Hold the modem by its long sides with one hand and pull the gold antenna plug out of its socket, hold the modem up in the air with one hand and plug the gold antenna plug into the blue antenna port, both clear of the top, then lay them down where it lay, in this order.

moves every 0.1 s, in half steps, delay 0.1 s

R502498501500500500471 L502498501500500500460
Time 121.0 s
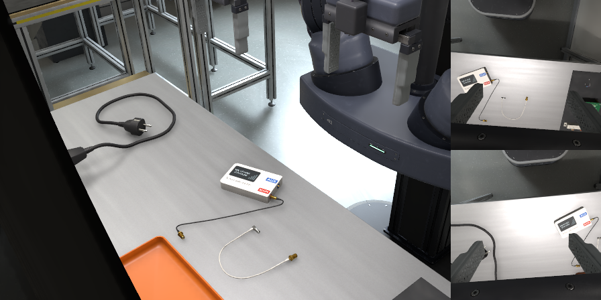C537 R492592451500600500559500419110e521529524 L542587398500600500559500419110e617528420

R501502498497496500500 L499502502500496500460
R502508494496488499500 L495510504500488500460
R502514491494480501500 L491518506500480500500
R502520487493474500500 L488522506500474500500
R502522484490470500500 L486524505500468500460
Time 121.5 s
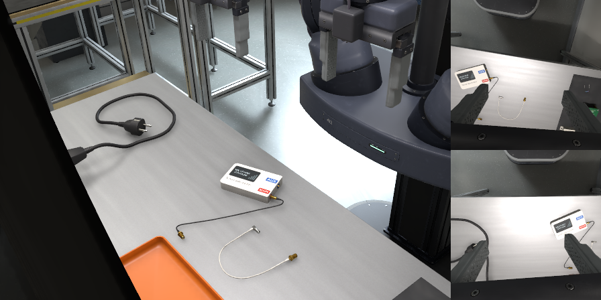C537 R492594450500600497567498426092e520529524 L540590398500600500567500426089e616528420

R503524480488466499500 L484526505500466500460
R504526481488464499500 L482530507500464500460
R503528480488464499500 L482530507499462502460
R503526480487464500500 L482528507499464502500
R504526481487464500500 L484528505500464500500
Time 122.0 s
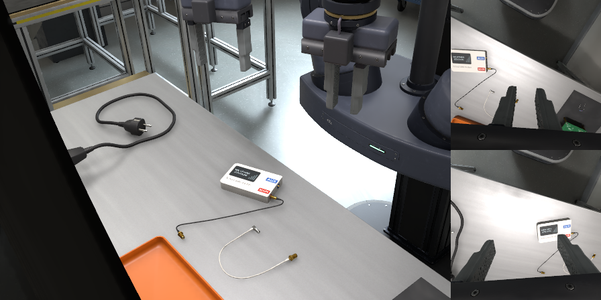C537 R492601444504599488587491451081e518530524 L535597399500600500587500451017e611528419

R504526481488464499500 L484530505500462500500
R504526481488464499500 L482530507500462500500
R503526480488464499500 L482530507499464502500
R505526479487464500500 L482530507499464502500
R504526481488464499500 L484530505500462500500
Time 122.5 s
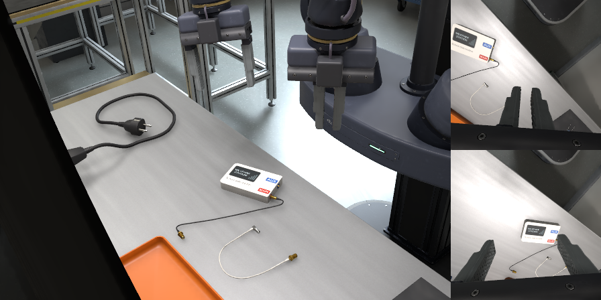C537 R493608438510597480598487483081e514532522 L531606401500600500598500483013e605528418

R504526481488464499500 L482530507500462500500
R504526481488464499500 L482530507500464500500
R506524482487466500500 L482530507500464500500
R506524482487466500500 L484530505499464502500
R506526482488464499500 L485528507499464502500
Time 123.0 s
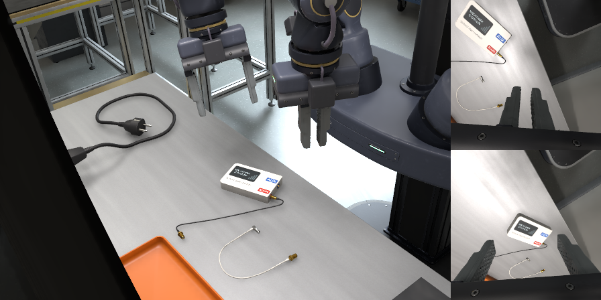C537 R494616433519595473597487520081e506537519 L525615402500600500598500520013e597530418

R504528481488464499500 L484528505502462501500
R503526482488464499500 L482530507502462501500
R504524481488464499500 L481530506500462500500
R506526482488464499500 L482530507500462500500
R506526482488464499500 L482530507499464502500
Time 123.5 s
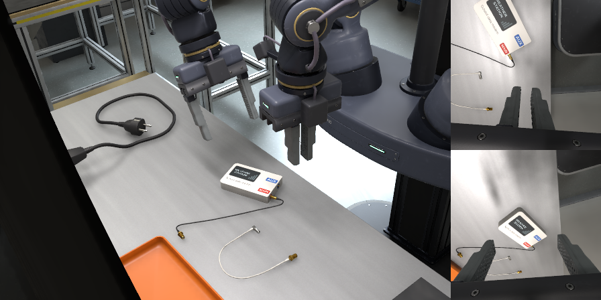C537 R495623428528592472586489549081e500542516 L521622403500600500587499549013e591531419

R505526484487464500500 L484530505499464502500
R505526484487464500500 L482530507500464500500
R505526484488464499500 L484530505500462500500
R505526484488466499500 L484528505500464500500
R505524484488466499500 L484526505500466500500
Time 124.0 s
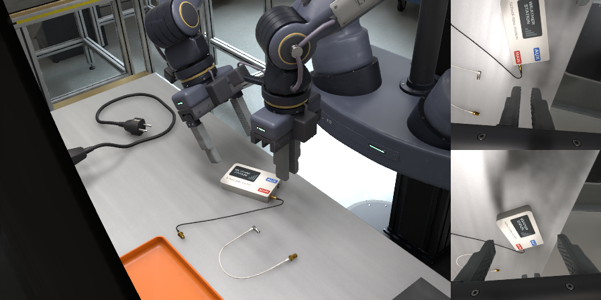C537 R496631423539588473563496577081e490553510 L515631405500600500563500577013e581533421

R505520486490472500500 L486522505499472502500
R504516491493478500500 L491518506499478502500
R504508495496488499500 L496510502500486500500
R501502498497494500500 L499504502
hold
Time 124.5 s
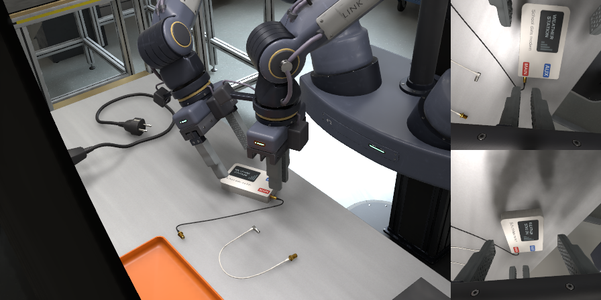C537 R496634420544586475549500587081e487558507 L513635405500600500549500587013e577535422

R502498501
hold
hold
hold
R503498502 L503498502
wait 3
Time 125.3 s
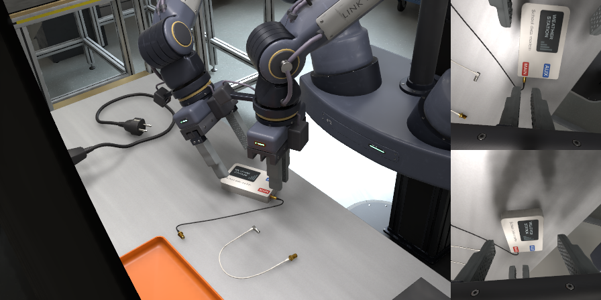C537 R496634420543587475549500587081e487558507 L513635406500600500549500587013e577535422

R504512498 L500512500
R505524494 L498524499499500502500
R505532494 L498532499
R504528495500500500500 L498528499
R504524501 L500522500
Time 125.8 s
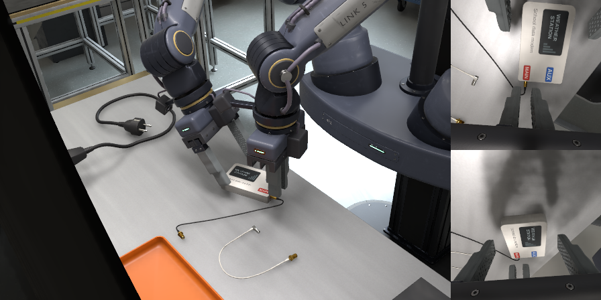C537 R497639419544587475549500587081e486560505 L512640405500600500549500587013e574536421

R502516501500500500460 L500516500
R502510501500500500460 L499512502
R500508500500500500460 L500508503
R502504501500500500460 L502504501
R502500501500500500460
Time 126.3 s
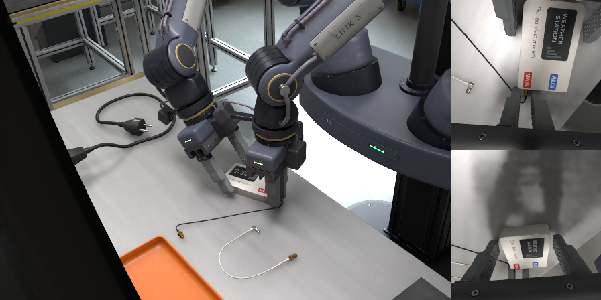C537 R497643419544586476549500587060e485562505 L512644405500600500549500587013e572537421

R502500501500500500490
R502500501500500500490 L502498501500498500487
R502500501500500500490
hold
hold
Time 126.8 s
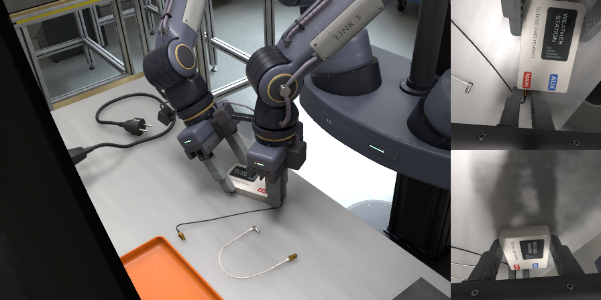C537 R497643419544586475549500587059e485562505 L512644405500600500549500587013e572537421

hold
hold
hold
hold
L506498499
L511498496
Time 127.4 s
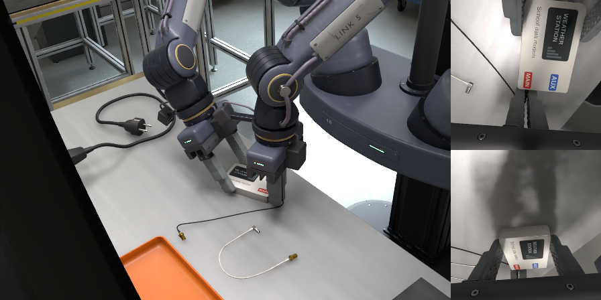C537 R497643419544586476549500587059e485562505 L512644405500600500549500587004e573537421

L515498493
L518500493
L517500490
L513500492
L507498498
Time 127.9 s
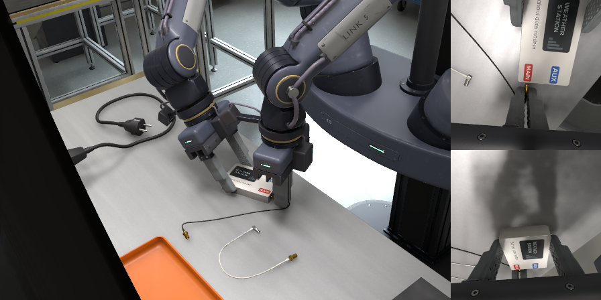C537 R497643419544586475549500587059e485562505 L515644404500600500548500587004e574537420

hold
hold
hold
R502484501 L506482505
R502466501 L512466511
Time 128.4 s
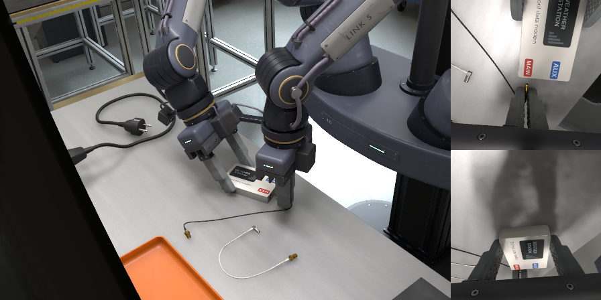C537 R497643419544586476549500587059e485562505 L515644404500600500549500587004e575536420

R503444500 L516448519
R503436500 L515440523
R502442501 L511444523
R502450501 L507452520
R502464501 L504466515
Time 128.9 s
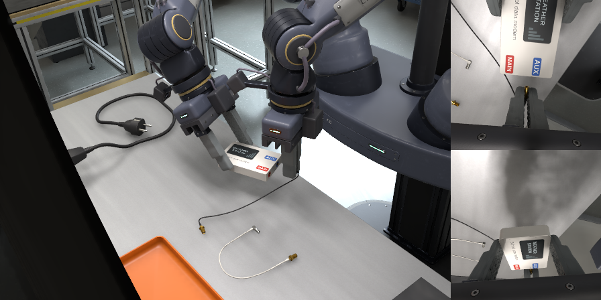C537 R497630419544587475549500587059e488557507 L518631408500600500549501587004e583531423

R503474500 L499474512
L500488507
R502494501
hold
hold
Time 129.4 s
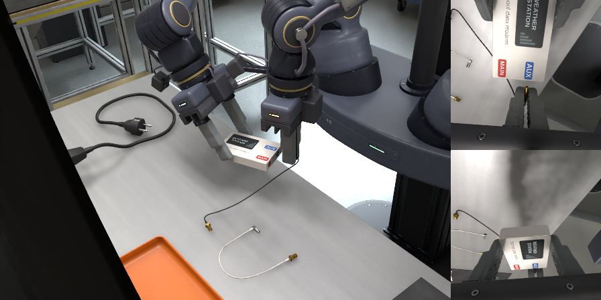C537 R497625419544586476549500587059e489555507 L518627410500600500549500587004e586530425

hold
hold
hold
hold
L502498501
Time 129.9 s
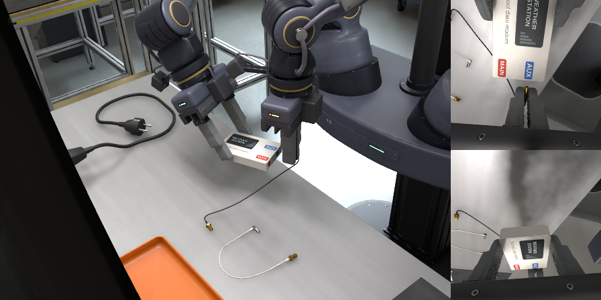C537 R497626419544586476549500587059e489555507 L518627410500600500549500587004e586530425

hold
hold
hold
hold
hold
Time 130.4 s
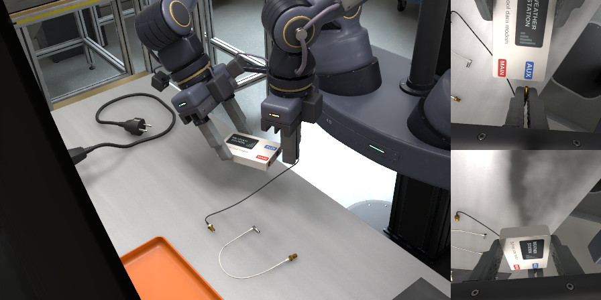C537 R497626419544586476549500587059e489555507 L518627410500600500549500587004e586530425

hold
hold
hold
hold
hold
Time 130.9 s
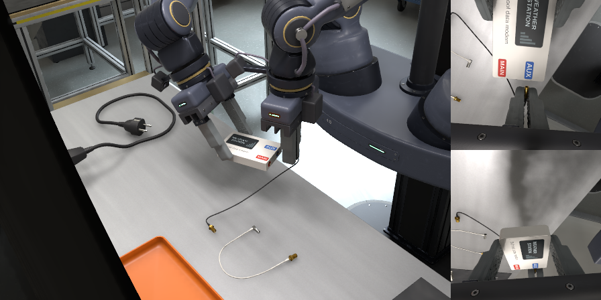C537 R497626419544586476549500587059e489555507 L518627410500600500549500587004e586530425

hold
L499502502
L496504505498500499500
L495502506
L495500506
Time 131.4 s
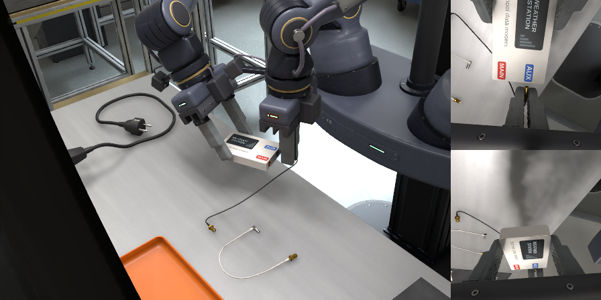C537 R497626419544586476549500587059e489555507 L517627411500600499549501587004e585531425

L495498504
L495498504
L494498505
L492498507
L488498509500500503500
